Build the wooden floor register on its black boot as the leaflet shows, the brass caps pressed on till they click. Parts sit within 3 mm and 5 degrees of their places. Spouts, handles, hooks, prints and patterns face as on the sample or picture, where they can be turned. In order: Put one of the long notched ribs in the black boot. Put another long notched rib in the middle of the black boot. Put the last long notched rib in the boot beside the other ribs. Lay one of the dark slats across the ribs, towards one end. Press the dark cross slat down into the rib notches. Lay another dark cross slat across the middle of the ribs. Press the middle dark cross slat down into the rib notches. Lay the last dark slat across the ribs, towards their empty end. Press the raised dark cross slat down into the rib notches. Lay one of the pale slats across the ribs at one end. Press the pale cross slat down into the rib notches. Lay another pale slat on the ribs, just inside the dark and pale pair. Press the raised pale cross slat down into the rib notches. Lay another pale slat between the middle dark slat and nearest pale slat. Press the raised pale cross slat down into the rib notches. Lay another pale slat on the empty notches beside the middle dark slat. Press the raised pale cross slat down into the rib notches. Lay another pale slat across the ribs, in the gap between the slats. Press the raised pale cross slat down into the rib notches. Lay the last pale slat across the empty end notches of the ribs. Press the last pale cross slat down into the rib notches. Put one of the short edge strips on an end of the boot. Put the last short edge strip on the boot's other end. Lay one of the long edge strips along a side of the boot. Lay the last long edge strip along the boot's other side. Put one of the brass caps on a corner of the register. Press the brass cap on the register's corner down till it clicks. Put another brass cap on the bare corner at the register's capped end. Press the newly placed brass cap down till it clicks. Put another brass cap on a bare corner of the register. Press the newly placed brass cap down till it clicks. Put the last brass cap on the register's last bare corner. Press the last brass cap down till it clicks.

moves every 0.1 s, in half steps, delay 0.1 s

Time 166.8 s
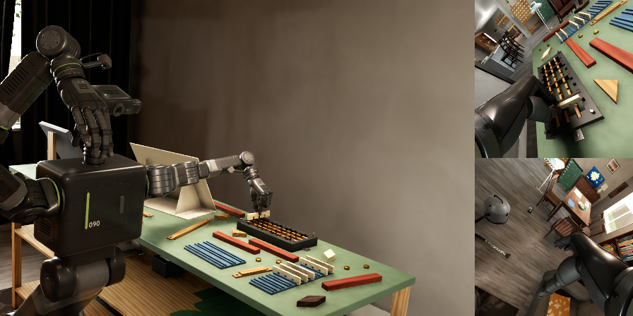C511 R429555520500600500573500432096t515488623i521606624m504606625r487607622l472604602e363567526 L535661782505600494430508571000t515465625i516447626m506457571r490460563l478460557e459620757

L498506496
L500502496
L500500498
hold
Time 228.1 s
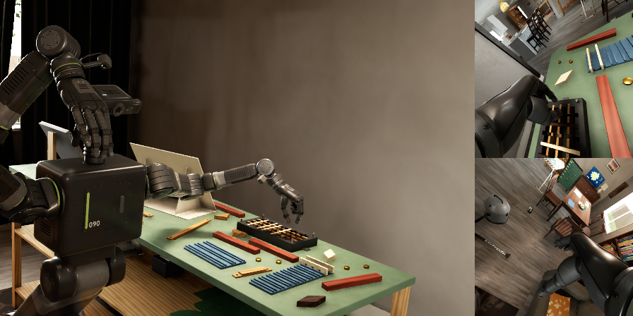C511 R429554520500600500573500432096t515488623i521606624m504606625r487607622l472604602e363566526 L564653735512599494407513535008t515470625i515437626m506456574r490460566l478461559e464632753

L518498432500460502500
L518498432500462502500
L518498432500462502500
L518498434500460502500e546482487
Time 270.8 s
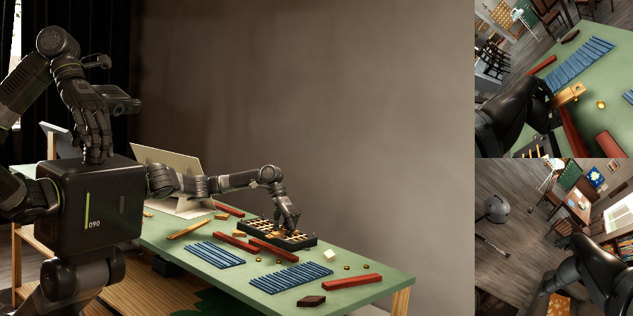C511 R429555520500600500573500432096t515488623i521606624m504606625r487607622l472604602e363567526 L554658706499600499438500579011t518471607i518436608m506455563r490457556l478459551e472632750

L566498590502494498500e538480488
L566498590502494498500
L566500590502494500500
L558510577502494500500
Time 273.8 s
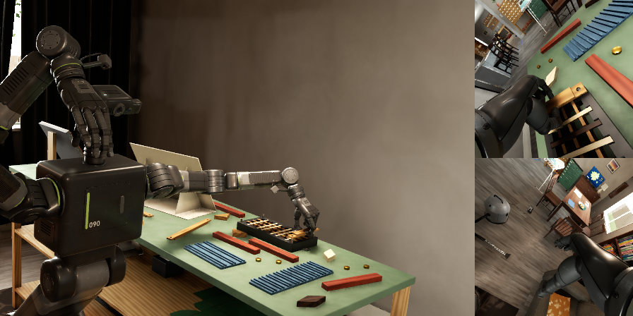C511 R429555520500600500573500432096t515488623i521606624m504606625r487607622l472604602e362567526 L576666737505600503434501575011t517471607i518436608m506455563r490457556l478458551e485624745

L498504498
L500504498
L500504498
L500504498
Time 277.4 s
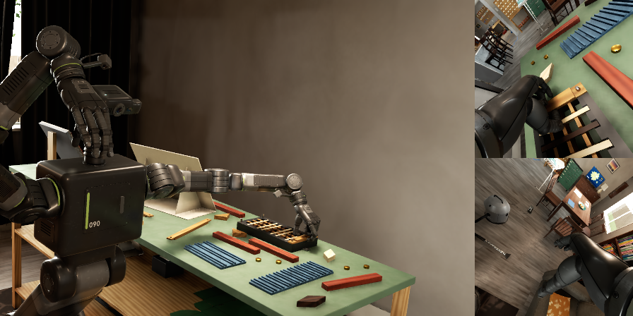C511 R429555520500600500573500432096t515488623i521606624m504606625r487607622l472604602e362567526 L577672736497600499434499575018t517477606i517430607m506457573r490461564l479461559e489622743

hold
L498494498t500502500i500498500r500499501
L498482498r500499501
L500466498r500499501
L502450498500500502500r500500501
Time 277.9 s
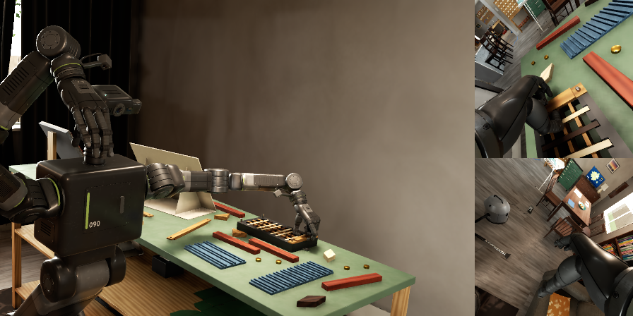C511 R429555520500600500573500432096t515488623i521606624m504606625r487607622l472604602e362567526 L577671736497600499434499575021t517478606i517428607m506456574r490460565l479461559e489621743

L506438499500498502500r500500501
L519424496500490502500
L533412492500482502500
L548406483502474504500
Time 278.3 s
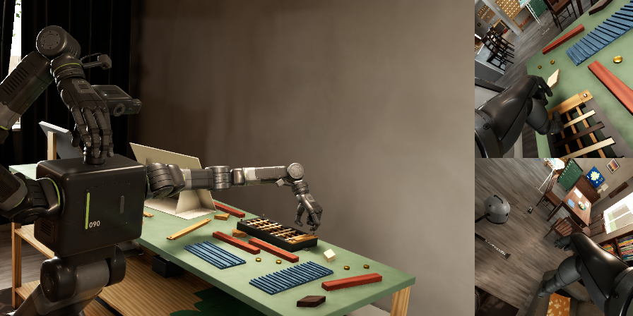C511 R429555520500600500573500432096t515488623i521606624m504606625r487607622l472604602e362567526 L579658736496600498430499572022t517479606i517428607m506456574r490460566l479461559e493616741

L557408474504466504500
L561414461507464505500
L558420452509464505500
L553422442514464504500
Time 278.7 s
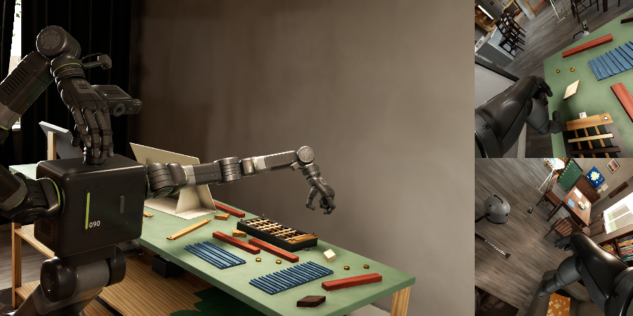C511 R429555520500600500573500432096t515488623i521606624m504606625r487607622l472604602e362567526 L591640731493600499416494554022t517479606i517428607m506456574r490460566l479461559e503605732

L546426435518466504500e534442446
L538432430520470502500e532442445
L530438433518474502500
L518454444516480504500
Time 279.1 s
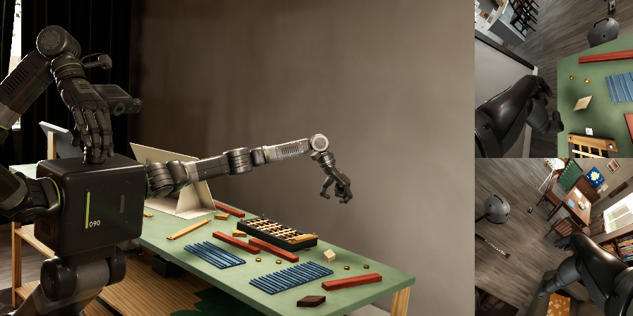C511 R429555520500600500573500432096t515488623i521606624m504606625r487607622l472604602e362567526 L600626718489599509406487532022t517479606i517428607m506456574r490460566l479461559e510594720

L513464455512486503500
L505480474506492501500
hold
hold
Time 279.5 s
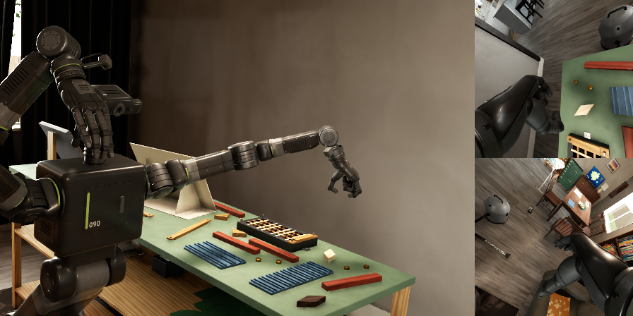C511 R429555519500600500573500432096t515488623i521606624m504606625r487607622l472604602e362566526 L602620710486598515404483523022t517479606i517428607m506456574r490460566l479461559e512590714

hold
L498496498
L498496498
B497500501
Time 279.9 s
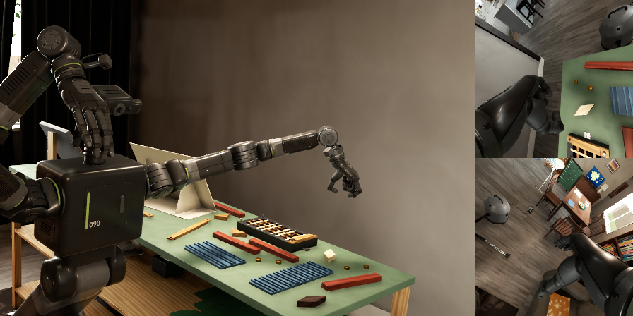C511 R429555520500600500573500432096t515488623i521606624m504606625r487607622l472604602e362566526 L602620711487598514404484523022t517479606i517428607m506456574r490460566l479461559e512590714

B490502504
B479504509
B467506514
B457508518
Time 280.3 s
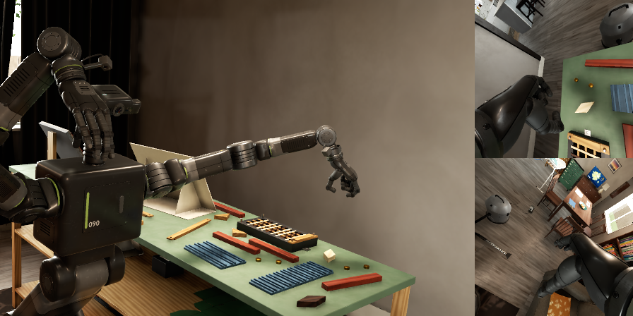C511 R429555523500600500574501433096t515488623i521606624m504606625r487607622l472604602e360566531 L599620717486598515404483521022t517479606i517428607m506456574r490460566l479461559e506590723

B448510521
B441511523
B436511525
B435511526
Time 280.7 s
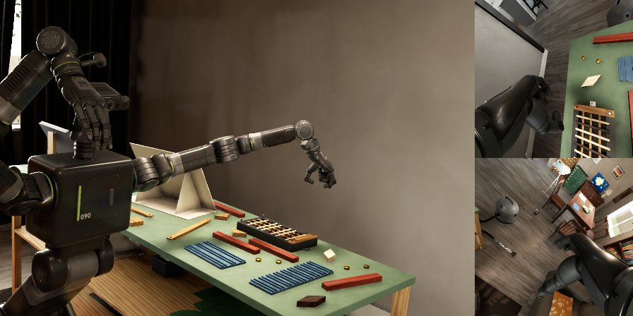C511 R421555545500600500578500438096t515488623i521606624m504606625r487607622l472604602e353566548 L579620748485598513403484516022t517479606i517428607m506456574r490460566l479461559e486590749

B434511527
B436511526
B441510525
B446510523
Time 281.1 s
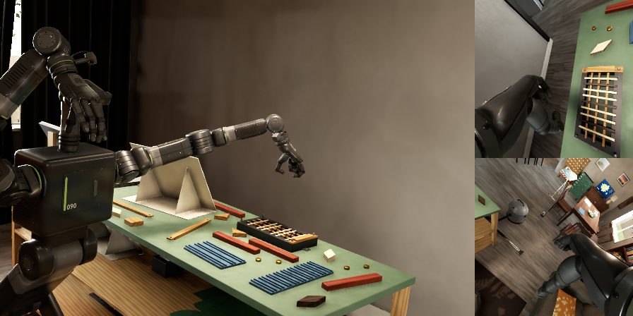C511 R413554565500600500582500443096t515488623i521606624m504606625r487607622l472604602e346567561 L557620779485598512402484509022t517479606i517428607m506456574r490460566l479461559e467590769

B454508519
B463507514
B474505510
B487503506
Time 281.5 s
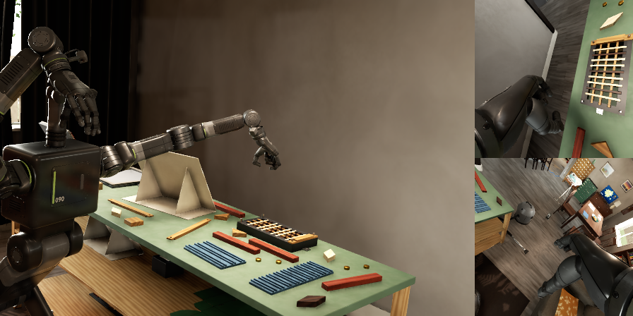C511 R404554582500600500585500448096t515488623i521606624m504606625r487607622l472604602e338567574 L536620804484598511401484504022t517479606i517428607m506456574r490460566l479461559e448590789

B494502503
B491504504
B480509509
B467514515
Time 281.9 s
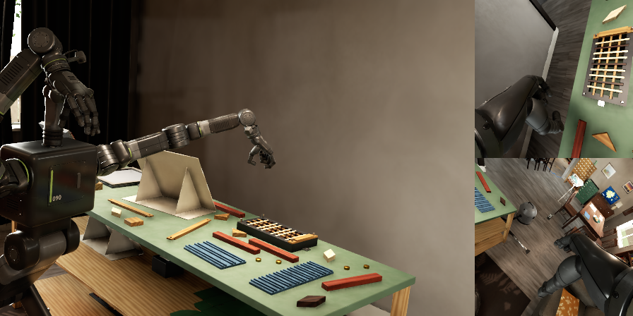C511 R404555585500600500586500449096t515488623i521606624m504606625r487607622l472604602e337567578 L533620808484598511401483502022t517479606i517428607m506456574r490460566l479461559e444590793

B456518520
B447521523
B441524526
B437526527
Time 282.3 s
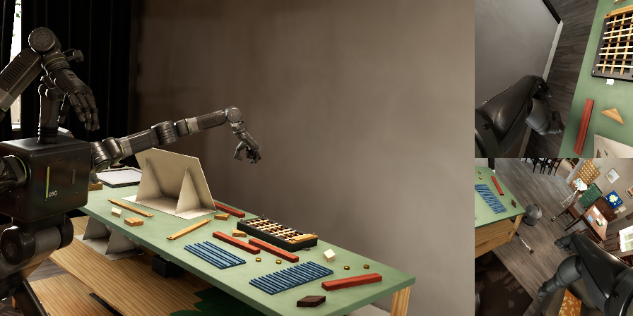C511 R397554607500600500589500454096t515488623i521606624m504606625r487607622l472604602e330566597 L512620838483598510401484496022t517479606i517428607m506456574r490460566l479461559e421591820

B437526528
B436526528
B439525528
B443523526
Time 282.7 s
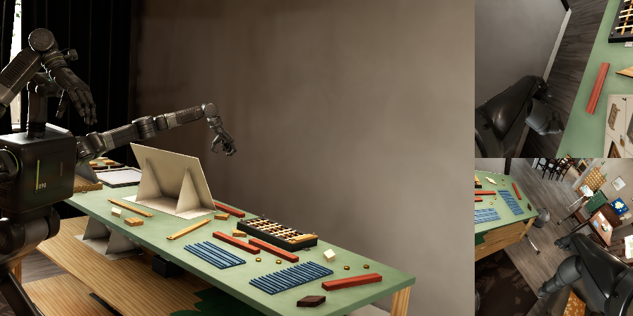C511 R388555632500600500592500462096t515488623i521606624m504606625r487607622l472604602e321567617 L484620872482598509402483488022t517479606i517428607m506456574r490460566l479461559e394590847

B451520523
B460517517
B471513513
B481508508
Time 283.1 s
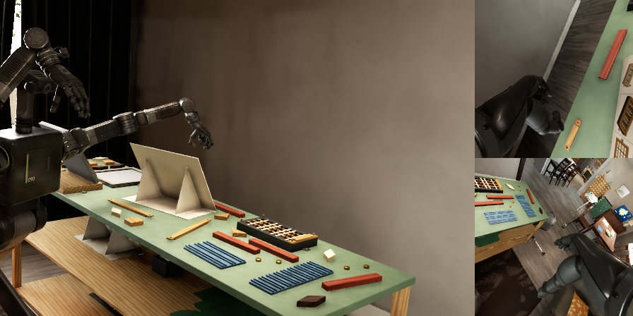C511 R377554652501600500594499467096t515488623i521606624m504606625r487607622l472604602e314567631 L459620897483598507403484482022t517479606i517428607m506456574r490460566l479461559e375590864

hold
hold
hold
hold
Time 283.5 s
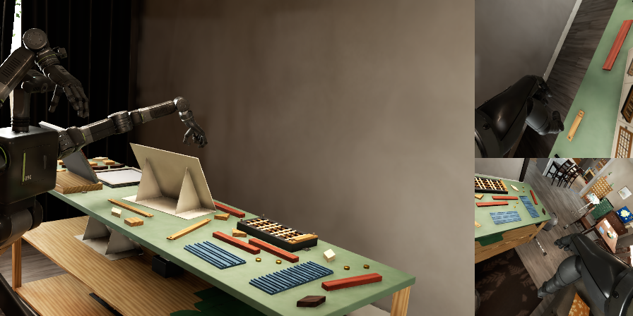C511 R377555655500600500595500468096t515488623i521606624m504606625r487607622l472604602e314567633 L456620900482598507403484481022t517479606i517428607m506456574r490460566l479461559e373590866

hold
hold
hold
hold
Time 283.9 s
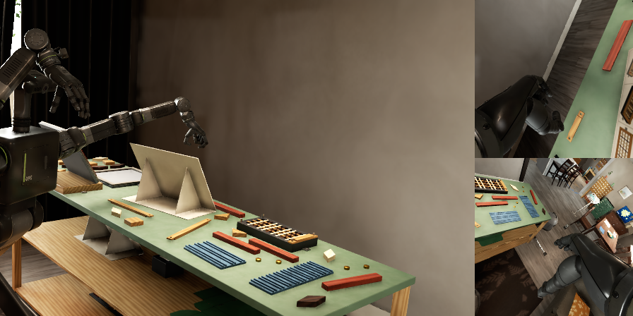C511 R377555655500600500595500468096t515488623i521606624m504606625r487607622l472604602e314566633 L456620900482598507403484481022t517479606i517428607m506456574r490460566l479461559e373590866

hold
hold
L496498500
L487506505500496498500
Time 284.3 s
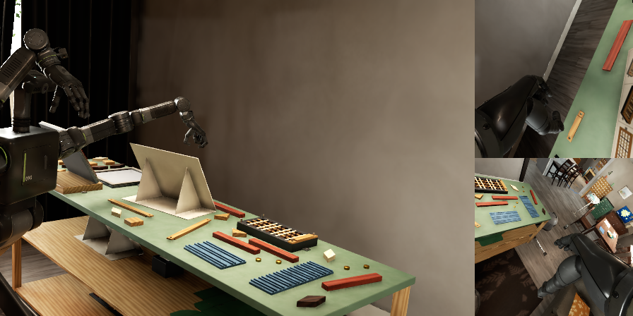C511 R377555654500600500595500468096t515488623i521606624m504606625r487607622l472604602e314566633 L456620900482598508403484481022t517479606i517428607m506456574r490460566l479461559e372590866

L478514514498494496500
L467528522497488492500
L464540530495484489500
L464558536495478487500
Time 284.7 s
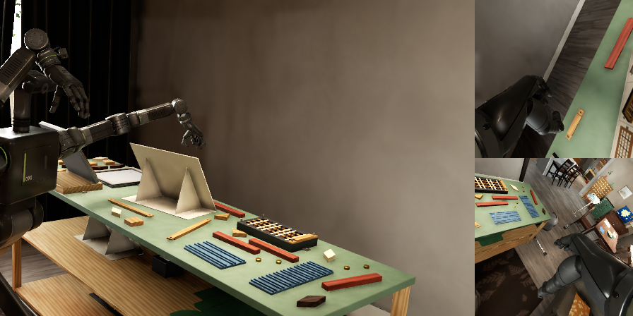C511 R377555654500600500595500468096t515488623i521606624m504606625r487607622l472604602e314566633 L452624903485599505404487476022t517479606i517428607m506456574r490460566l479461559e364597874

L465570538496474485500
L465580538498470486500
L463582538497468488500
L461584538499466490500
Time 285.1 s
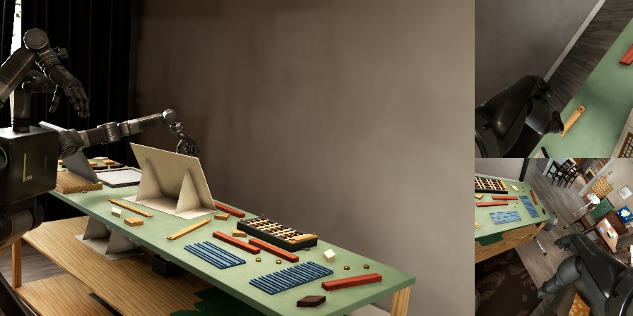C511 R377555655500600500595500468096t515488623i521606624m504606625r487607622l472604602e314566633 L445640911494600501409495458022t517479606i517428607m506456574r490460566l479461559e352610880

L462586536501466492500
L467586528501470494500e459542507
L471586523500476496500
L481578512500484498500
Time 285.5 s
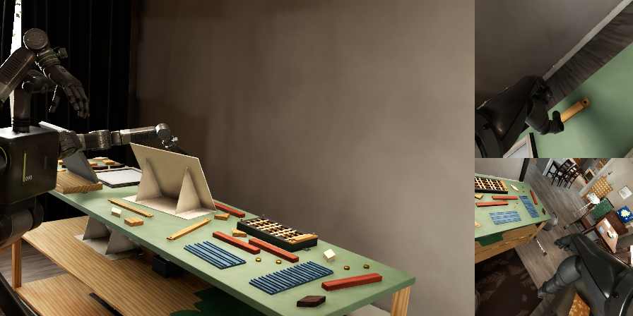C511 R377555655500600500595500468096t515488623i521606624m504606625r487607622l472604602e313566633 L438658918500600500421500439022t517479606i517428607m506456574r490460566l479461559e343619882

L489566507500492500500
L496544500
L498528500
L500512498
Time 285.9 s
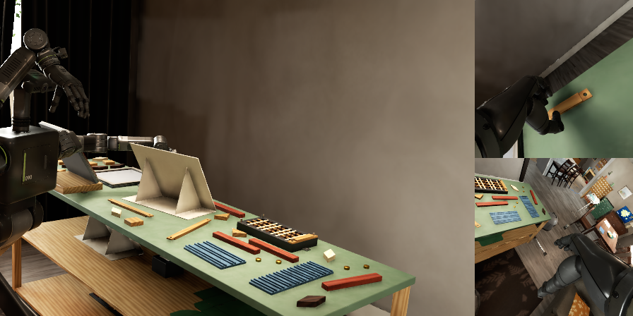C511 R377555655500600500595500468096t515488623i521606624m504606625r487607622l472604602e313566633 L436670920500600500424500435022t517479606i517428607m506456574r490460566l479461559e342620883

L500506498
hold
hold
hold
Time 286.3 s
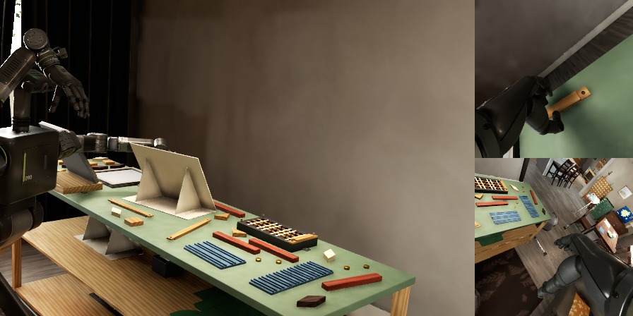C511 R377555655500600500595500468096t515488623i521606624m504606625r487607622l472604602e313566633 L436672920500600500424500435022t517479606i517428607m506456574r490460566l479461559e342619883

L502510498
L504522496502498500500
L502530496e512484501
L502530496e510478501
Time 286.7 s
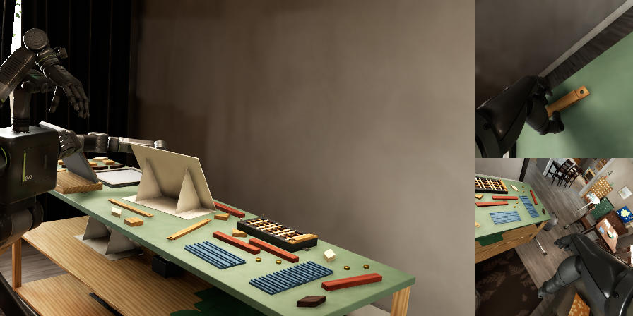C511 R377555655500600500595500468096t515488623i521606624m504606625r487607622l472604602e314566633 L437676920500600501425500434022t517479606i517428607m506456574r490460566l479461559e343618882

L500528498
L500522498
L500510498
hold
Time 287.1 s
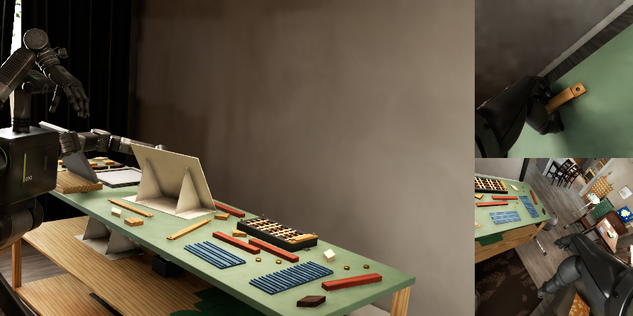C511 R377555655500600500595500468096t515488623i521606624m504606625r487607622l472604602e314567633 L437681920500600501425500434022t517479606i517428607m506456574r490460566l479461559e344616882

hold
hold
Lt500495500i500505500
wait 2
Lt501498500i501505500
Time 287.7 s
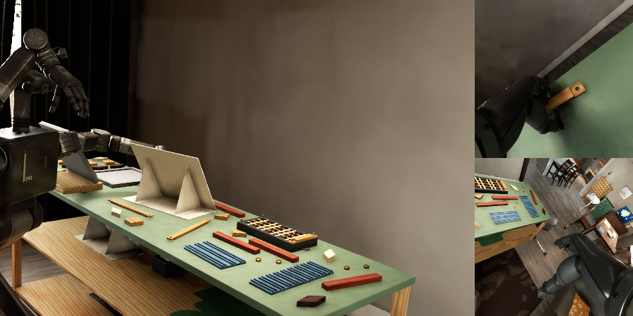C511 R377555655500600500595500468096t515488623i521606624m504606625r487607622l472604602e314567633 L437681920500600501425500434016t517475606i517432608m506456574r490460566l479461559e344616882

Li501505500
Lt501499500i501505500
Lt500497500i500505500
Lt500499500i500501499
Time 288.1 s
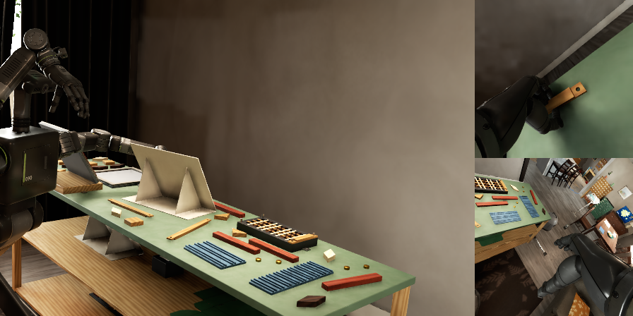C511 R377555655500600500595500468096t515488623i521606624m504606625r487607622l472604602e314567633 L437681920500600500425500434012t518473606i518437608m506456574r490460566l479461559e344616882

Lt500497499i501503498m500500498r500500498l500500499
Lt500494497i501506496m500500497r500500497l500500497
Li501507497m500500497l501500497
Lt500493498i501509497m500500497r500500497
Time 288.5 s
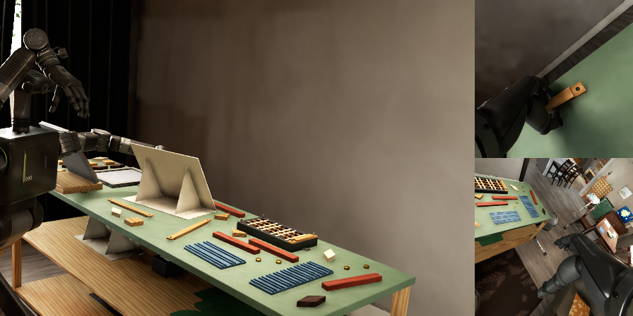C511 R377555655500600500595500468096t515488623i521606624m504606625r487607622l472604602e314567633 L437681920500600500425500434010t518471606i518436608m506456572r490460563l479461557e344616882

Lm500500497r500500497l501499498
Li502509496m500500497l501500498
Lt500493497m500500497r500500497l500500498
Lm500500497l500500498
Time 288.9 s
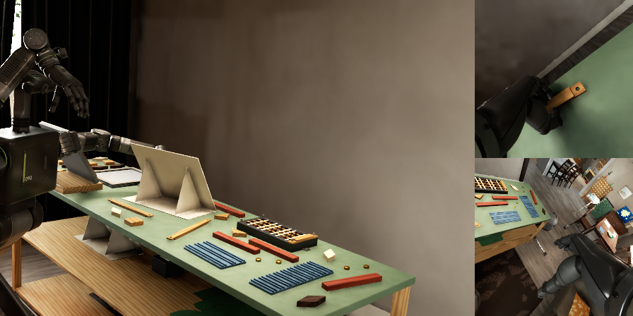C511 R377555655500600500595500468096t515488623i521606624m504606625r487607622l472604602e314567633 L437681920500600500425500434010t518471607i518437608m506456568r490460560l479461555e344616882

L500500498m500500497r500499497l500500498
hold
Lm500500497l500499498
Lm500499498r499499498
hold
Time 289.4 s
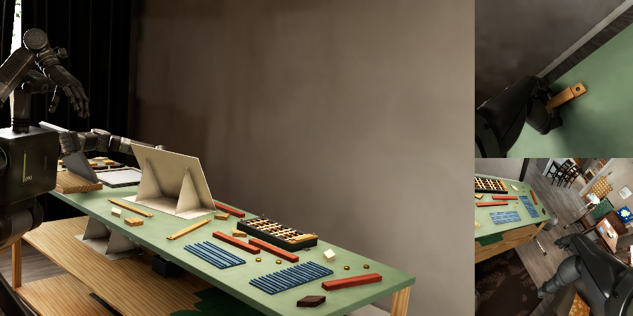C511 R377555655500600500595500468096t515488623i521606624m504606625r487607622l472604602e314567633 L437681920500600500425500434010t518471607i518437608m506455563r490459557l479460551e344616882

hold
L500490498m500500499r500498499l500499499
L500478500
L500464498
L498456498
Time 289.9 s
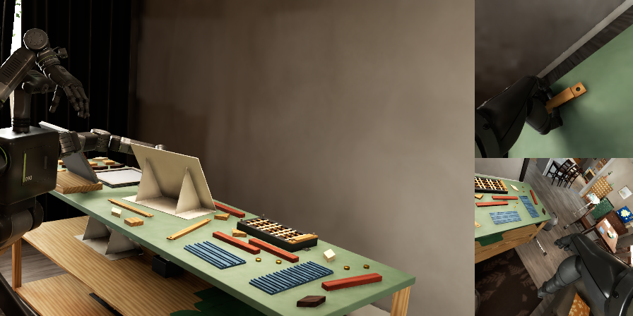C511 R377555655500600500595500468096t515488623i521606624m504606625r487607622l472604602e314567633 L437678920500600500425500434010t518471607i518437608m506455563r490457556l478458551e344616883

L498442498
L500430498500502502500
L503422494499512506500
L503420490501520510500
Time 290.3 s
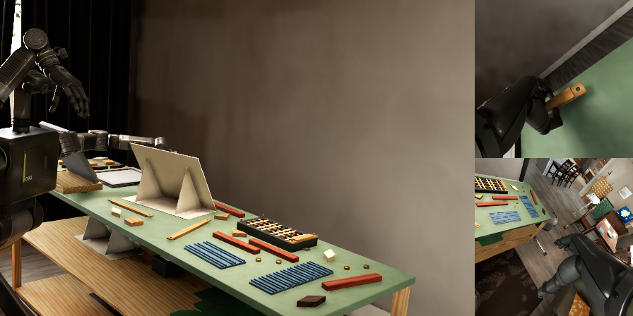C511 R377555655500600500595500468096t515488623i521606624m504606625r487607622l472604602e314567633 L437667920499600500424500435010t518471607i518437608m506455562r490457556l478458550e343616883

L502430486503528510500
L502440484505532511500
L500442486509532509500
L500432486513532506500
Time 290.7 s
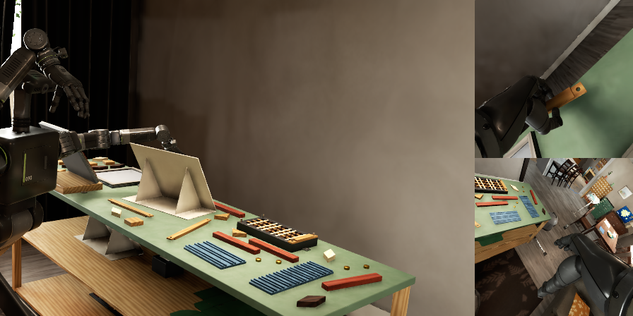C511 R377555655500600500595500468096t515488623i521606624m504606625r487607622l472604602e314567633 L437653917492600503413495451010t518471607i518437608m506455562r490457556l478458550e345614882

L496416485518530500500
L494406485521528496500
L491406487521520492500
L493416491519514490500e496506500
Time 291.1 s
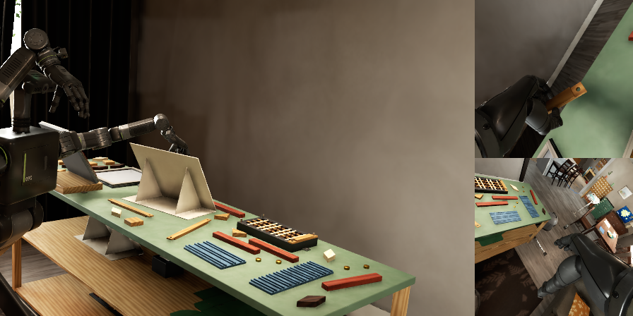C511 R377555655500600500595500468096t515488623i521606624m504606625r487607622l472604602e314567633 L437636916495598518405501470010t518471607i518437608m506455562r490457556l478458550e344614883

L495432493515510492500e498508498
L496450496511508493500
L498470496506504497500
hold
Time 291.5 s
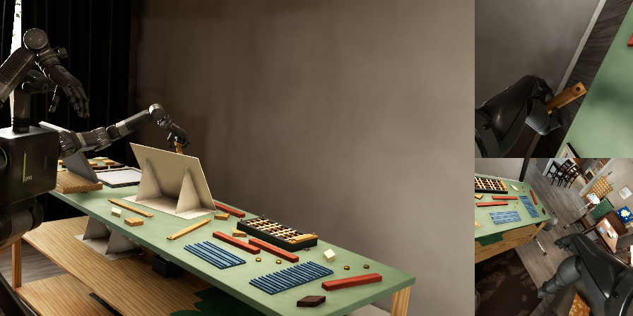C511 R377555655500600500595500468096t515488623i521606624m504606625r487607622l472604602e314566633 L436624915503596527403509477010t518471607i518437608m506455562r490457556l478458550e344615882

hold
hold
hold
hold
Le496492504
